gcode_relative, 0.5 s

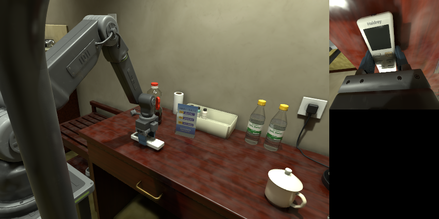R 460 50 29, 0 0 -100, 100 0 0, 50. Camera -84 -383 467, 78 50 -39, 56 -83 5

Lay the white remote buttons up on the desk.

G91 G1 X-0.1 Y0.1 Z-9.9 A0.0 B0.0 C0.0 S39.6
